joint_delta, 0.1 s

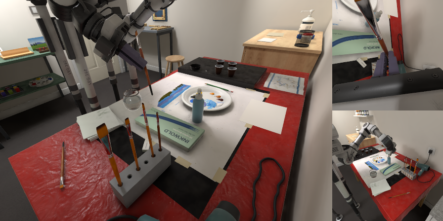R joints -19 124 82 119 91 113 -23, 634 -201 275, 60 42 -68, 71 12 70, 7. Torso joints 525. Base. Camera 975 -490 417, -55 62 -56, 77 64 -4

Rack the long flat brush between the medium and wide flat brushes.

R537500516512532470676493
